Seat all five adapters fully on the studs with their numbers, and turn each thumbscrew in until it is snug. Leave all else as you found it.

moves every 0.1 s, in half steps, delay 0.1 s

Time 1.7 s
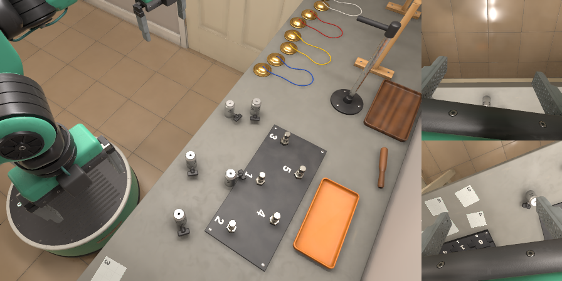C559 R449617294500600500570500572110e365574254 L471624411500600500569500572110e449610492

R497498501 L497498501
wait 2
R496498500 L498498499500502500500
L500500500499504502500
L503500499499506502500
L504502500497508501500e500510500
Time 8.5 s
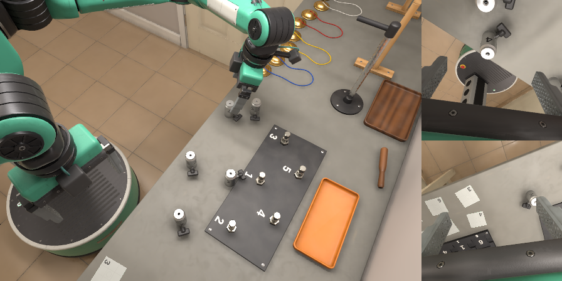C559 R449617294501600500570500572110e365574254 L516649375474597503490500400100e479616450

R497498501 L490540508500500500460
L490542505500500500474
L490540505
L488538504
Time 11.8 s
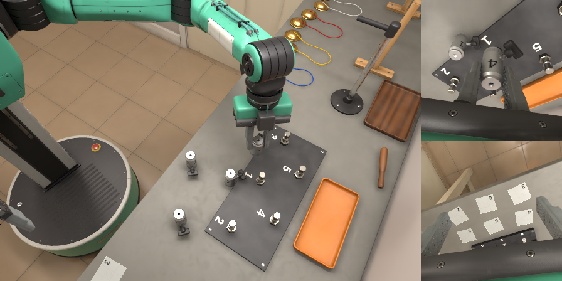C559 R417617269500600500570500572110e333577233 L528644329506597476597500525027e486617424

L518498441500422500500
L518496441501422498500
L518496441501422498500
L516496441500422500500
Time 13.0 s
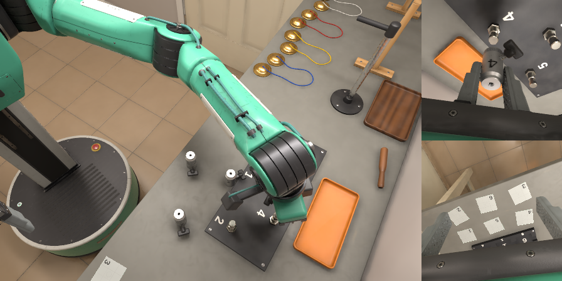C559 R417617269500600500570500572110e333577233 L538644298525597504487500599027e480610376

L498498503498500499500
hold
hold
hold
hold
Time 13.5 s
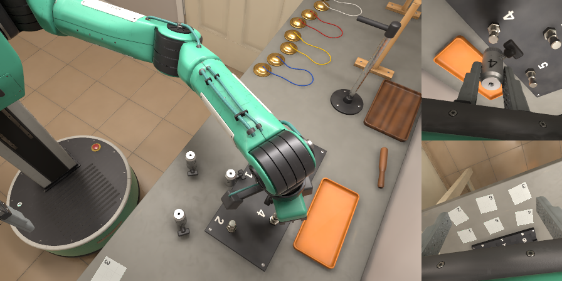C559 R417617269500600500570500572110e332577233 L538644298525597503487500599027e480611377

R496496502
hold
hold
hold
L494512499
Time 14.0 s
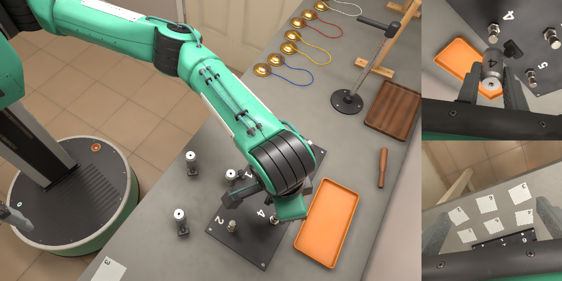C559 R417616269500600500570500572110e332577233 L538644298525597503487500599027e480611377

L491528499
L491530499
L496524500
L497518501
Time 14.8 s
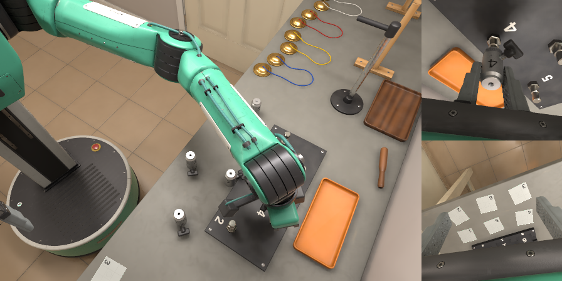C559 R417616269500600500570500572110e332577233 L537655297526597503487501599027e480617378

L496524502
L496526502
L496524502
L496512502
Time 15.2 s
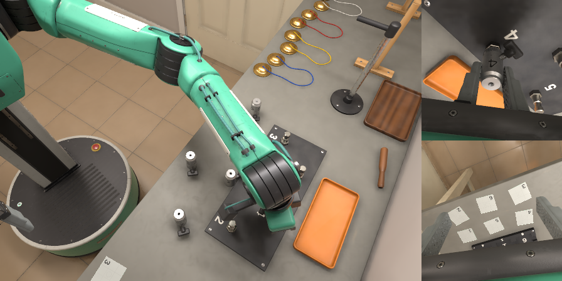C559 R417616269500600500570500572110e332577233 L537661297525597503487500599027e480620378

hold
L496502502
hold
L496502502502500501510
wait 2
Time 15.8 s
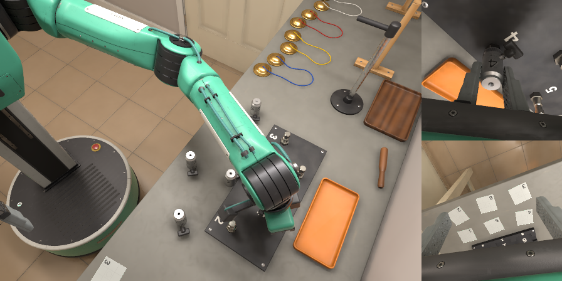C559 R417616269500600500570500572110e332577233 L537661298525597504487500599037e480620378

hold
hold
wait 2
L497472501e500480493
L493448500500502500507
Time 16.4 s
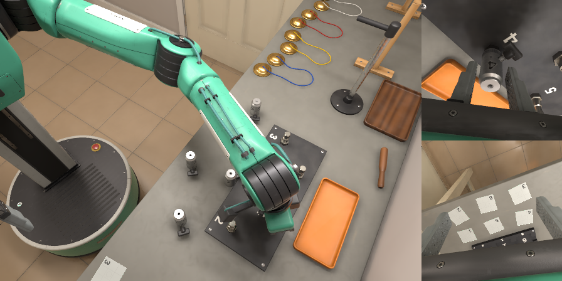C559 R417616269500600500570500572110e332577233 L537661298525597504487500599037e480618378

L461444502500508504500
L423454502501516510500
L395472502500522514500
L377490503501526517500
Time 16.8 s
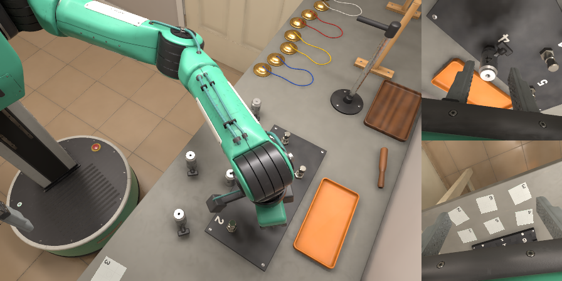C559 R417616269500600500570500572110e332577233 L526650298521598502495499600044e482618383

L370500504503528518500e503516521
L369500503503528518500e506494520
L369500503502528520500e508480514
L377502503503526518500e506474509
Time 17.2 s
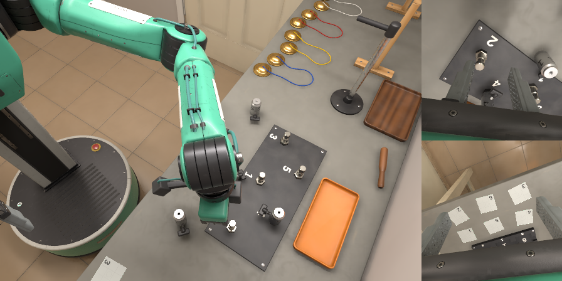C559 R417616269500600500570500572110e332577233 L498650298508600500517499599044e483618389

L411514503501518513500e502488504
L448526503501510510500e498510499
L476520501e498512496
L493506500
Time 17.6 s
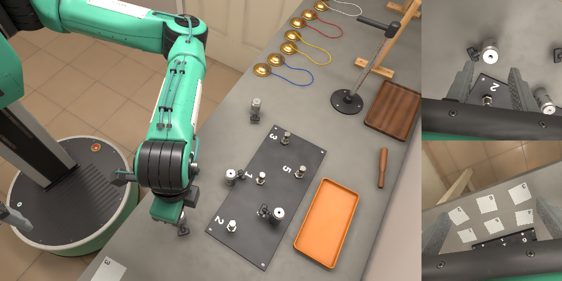C559 R417616269501600500570500572110e332577233 L482654298500600500529500596044e484617390

hold
hold
L497514501
L496530500
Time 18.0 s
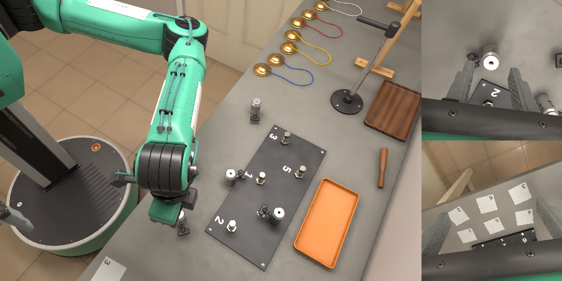C559 R417616269500600500570500572110e332577233 L482654298500600500528500596044e484618390

L496538500
L497536501
L497534501
L499528502
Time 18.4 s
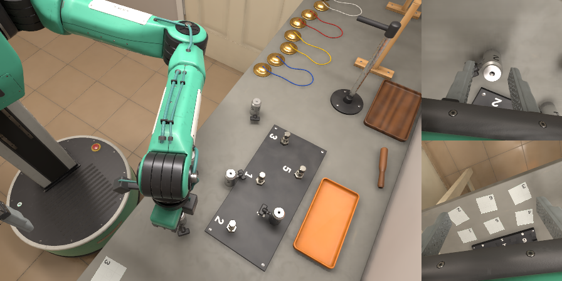C559 R417616269500600500570500572110e332577233 L481663298499600500528500596044e483622391

L499516502
hold
hold
L497496501500500500460
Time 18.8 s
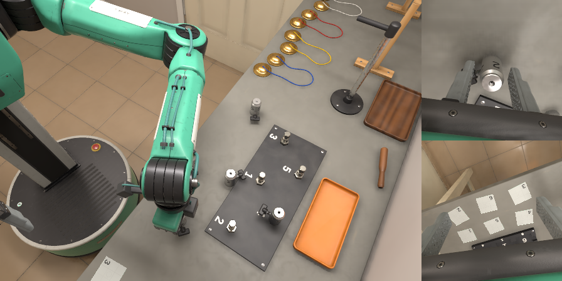C559 R417616269500600500570500572110e332577233 L481666298499600500528500596044e483623391

L497496501500500500460
L497498501500500500460
hold
hold
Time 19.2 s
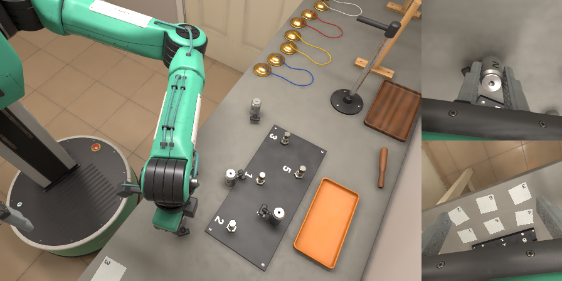C559 R417616269500600500570500572110e332577233 L481666298499600500529500596027e483623391

L499498502
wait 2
L499476502
L500452500
L503428499
L507416500500504500500e503458488
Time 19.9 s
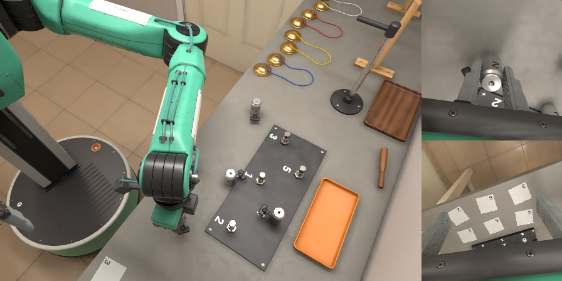C559 R417616269500600500570500572110e332577233 L482657298499600500528500596027e483619390

L514432497500522500500e502460489
L519462496500540500500
L519482496500554500500
L518488497498564499500
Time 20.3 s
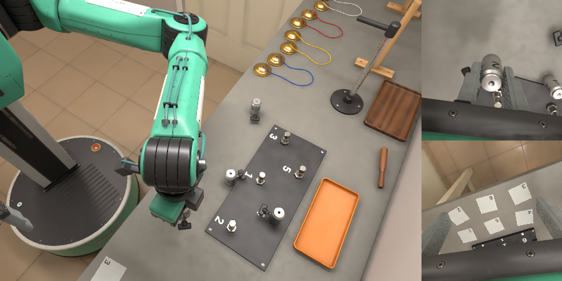C559 R417616269500600500570500572110e332576233 L486647297499600500554500584027e484613388

L518492497498568499500
R496498502 L520494498498568499500
L523494498500568500500
L524496496501568498500e497488489
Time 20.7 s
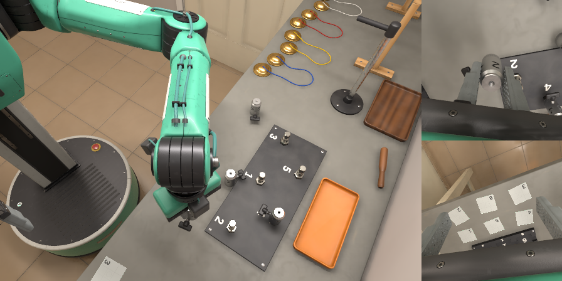C559 R417616269500600500570500572110e332576233 L491646296499600500589501546027e484611388

L525498494499568497500e499484487
L527498495498568499500
L527498495499568502500
L525496497500568500500
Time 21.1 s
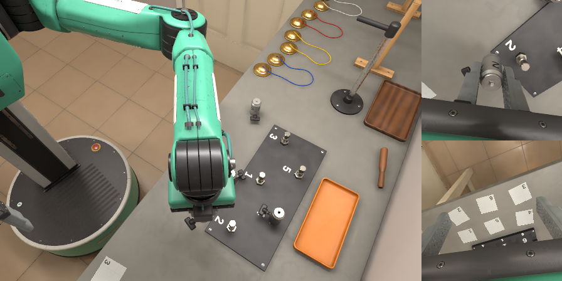C559 R417616269500600500570500572110e332577233 L497646295499600500600501495027e483609386

L525496497498568499500
L527498495498568499500
L527498495498568499500
L524496496500566500500e495490482
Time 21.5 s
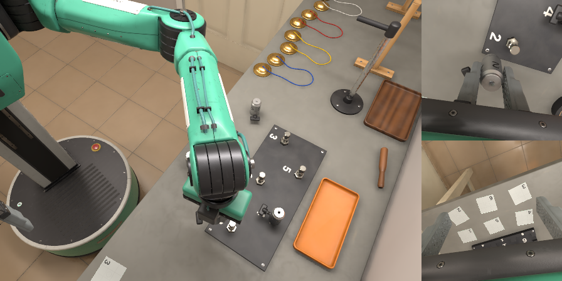C559 R417616269500600500570500572110e332577233 L504646294499600500584500445027e483608384

L521496497501560498500e495490482
L518498497499550497500e496492488
L510498499498528499500
hold
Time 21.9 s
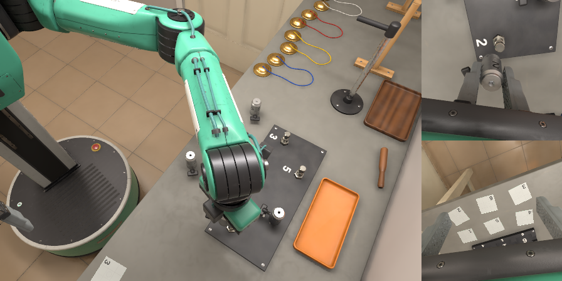C559 R417616269500600500570500572110e332576233 L508646293500600500559500419027e483606382

hold
L497498501500500500500
L497498501
L499500502
L510508504
L521516504
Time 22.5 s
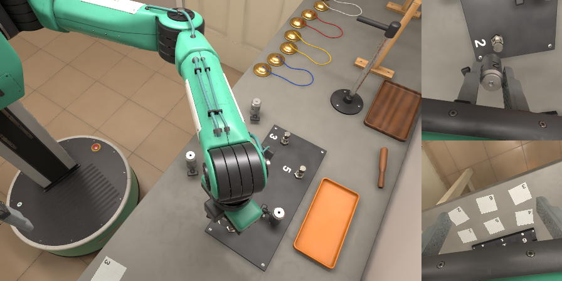C559 R417616269500600500570500572110e332576233 L508646293500600500559500419027e482607382

L518522502
L509522501
L502518501
L497514501
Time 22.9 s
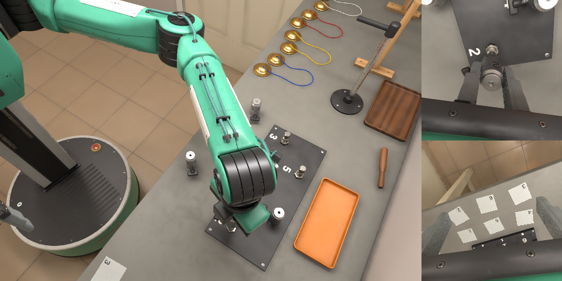C559 R417616269500600500570500572110e332576233 L512652293500600500559500419027e482609382

L496514502
L496518502
L497522501
L497526501
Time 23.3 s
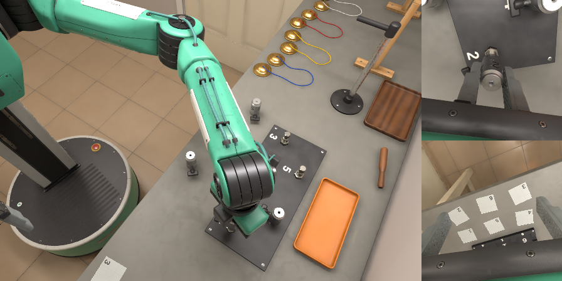C559 R417616269500600500570500572110e332576233 L512656293500600500559500419027e482611382

L497526501
L499524502
L499514502
hold
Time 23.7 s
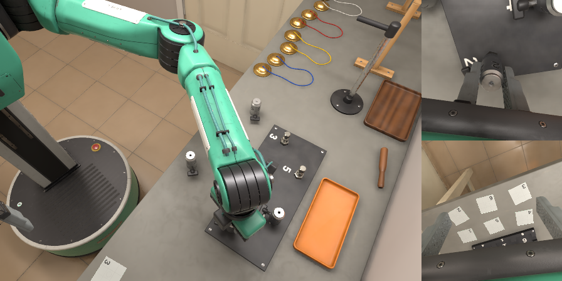C559 R417616269500600500570500572110e332576233 L512661293500600500559500419027e482614382

hold
hold
L497504501500500500517
hold
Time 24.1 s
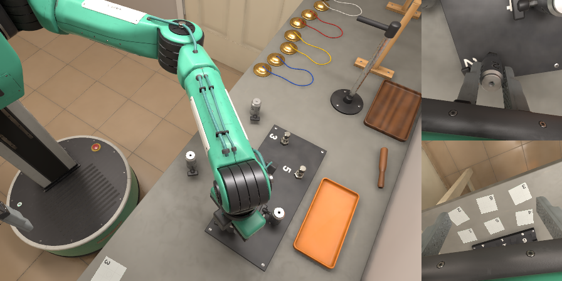C559 R417616269500600500570500572110e332576233 L512661293500600500559500419031e482614382

hold
hold
hold
L498496503
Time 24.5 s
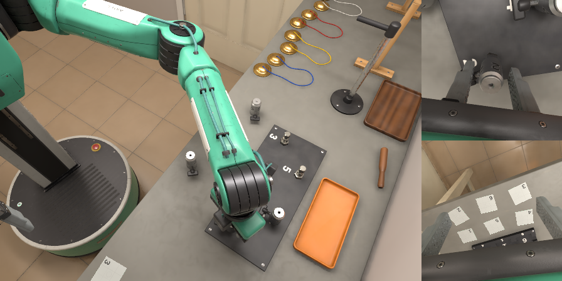C559 R417616269500600500570500572110e332576233 L512662293500600500559500419044e482614382

hold
hold
hold
L497474501
L495450504500502500500
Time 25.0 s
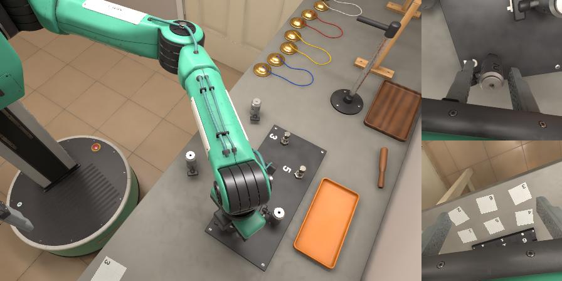C559 R417616269500600500570500572110e332576233 L512662294500600500559500419044e482613382

L483436523500508500500e508468517
L471438550500516500500
L456458578500524500500
L441484598500532500500
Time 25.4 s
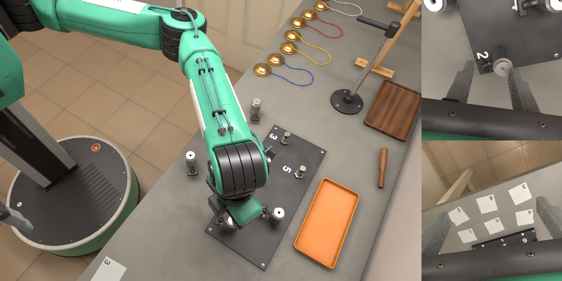C559 R417616269500600500570500572110e332577233 L508649301500600500551500414044e485608394

L436498606501534503500
L436500606501534503500
L438502603502536501500e500502602
L443506594502536501500
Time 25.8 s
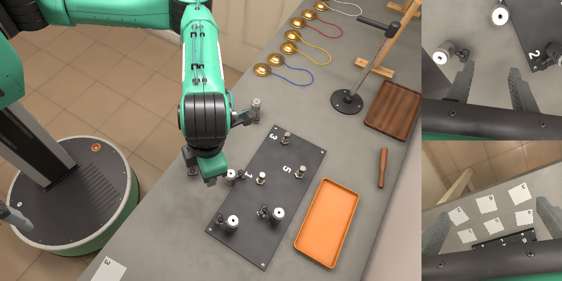C559 R417616269500600500570500572110e332577233 L494648323500600499527499404044e487610418

L460522564501522503500
L477534533501508503500
L488526511502502501500
L495508504
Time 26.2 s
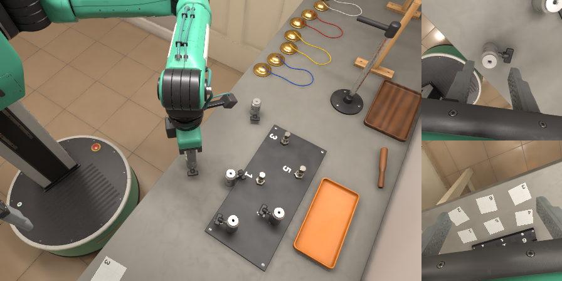C559 R417616270500600500570500572110e332577233 L487654335500600500514500401044e486612428

hold
hold
hold
hold
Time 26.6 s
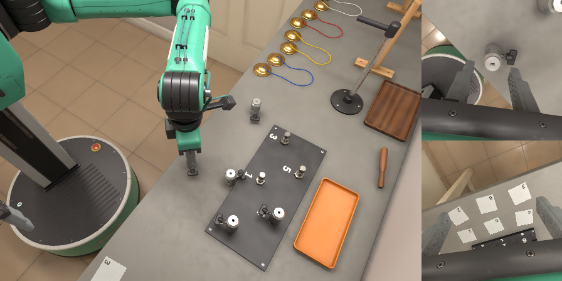C559 R417616270500600500570500572110e332577233 L487654336500600500514500401044e486612428

L497498498
L498498496
hold
hold
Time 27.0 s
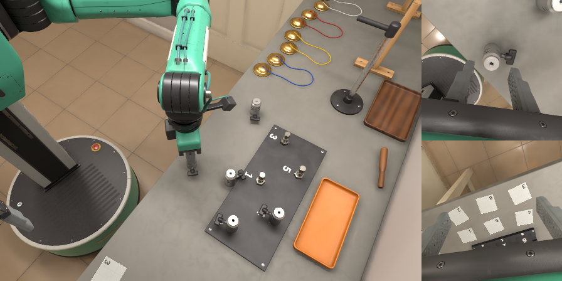C559 R417616269500600500570500572110e332577233 L487654335500600500514500401044e486612428

hold
L497514501
L497530501
L497536501
L497536501
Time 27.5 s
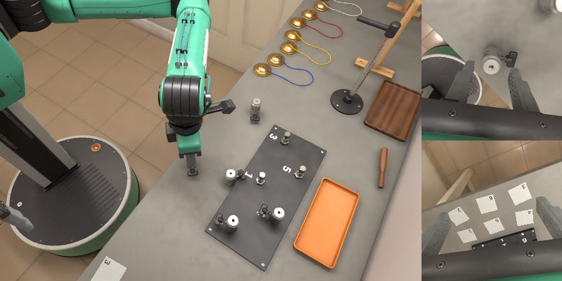C559 R417616269500600500570500572110e332577233 L487659335500600500514500401044e486615428

L496534502
L497528501
L497516501
hold
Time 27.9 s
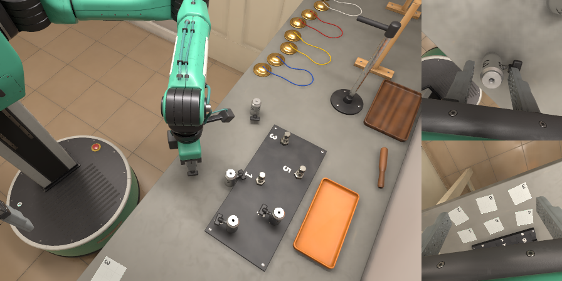C559 R417616269500600500570500572110e332577233 L487666335500600500514500401044e485617429

hold
L497496501500500500460
L498496499500500500460
L498498499500500500460
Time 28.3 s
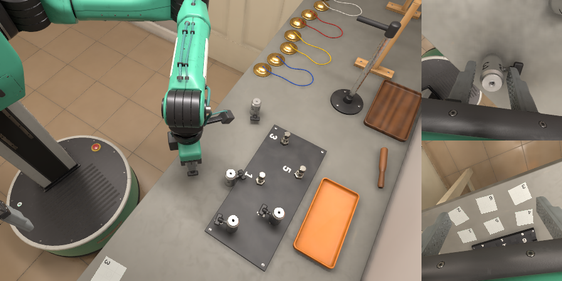C559 R417616269500600500570500572110e332577233 L487666335500600500514500401027e485617429

hold
hold
hold
L497498501
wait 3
L497472501
L499444502
L505420503e504464493
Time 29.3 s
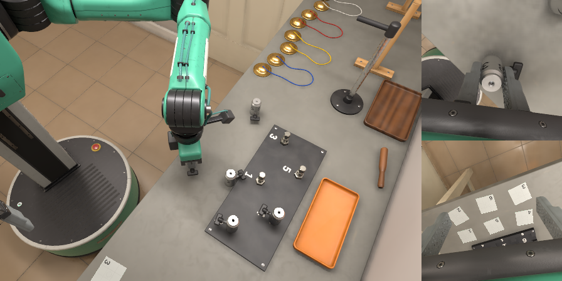C559 R417616269500600500570500572110e332577233 L487662335500600500514500401027e485615428

L513412506500496500500e504460493
L522432507500472500500e503476492
L527466510500446500500
L529486511501430498500
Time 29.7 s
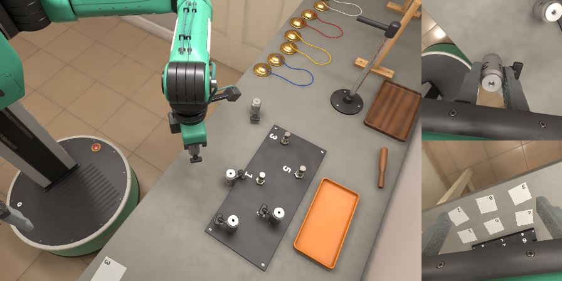C559 R417616269500600500570500572110e332577233 L491647337499600500529500404027e486609429

L529492511501420498500
L535494512500418500500
L541496514500416500500
L543498515501416498500e500494504
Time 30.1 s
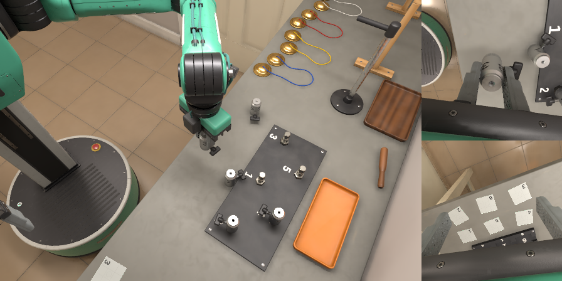C559 R417616269500600500570500572110e332577233 L499646339499600500579500438027e486610430

L542498517501416498500
L544496516500416500500
L543498515500416500500
L543498515501416498500
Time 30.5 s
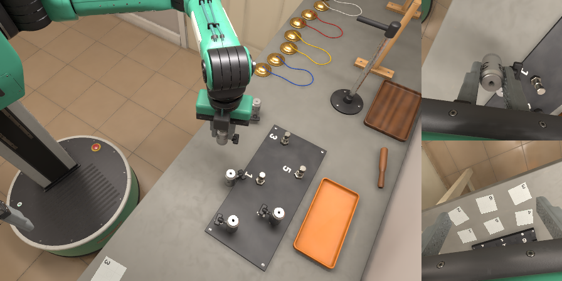C559 R417616269500600500570500572110e332577233 L510646343499600500600501499027e485609432

L543496515501416498500
L543496515500416500500e501496494
L543496515500416500500e501494494
L543496515501416498500e502500489
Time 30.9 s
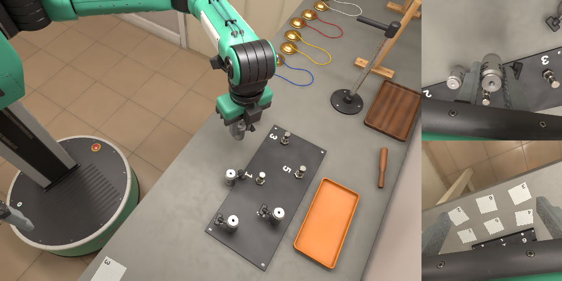C559 R417616269500600500570500572110e332577233 L520646346499600500580501560027e485609431

L543498515501414498500e501502491
L543498515500414500500e502496489
L542496517500416500500
L543496515501416498500
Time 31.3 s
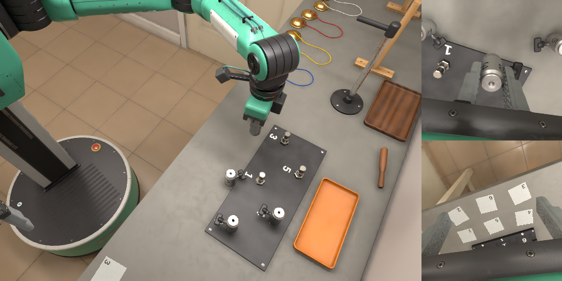C559 R417616269500600500570500572110e332577233 L530646350499600500526500597027e486608430

L543496515501416498500
L543496515501416498500
L541496514501418498500
L536498513501426498500
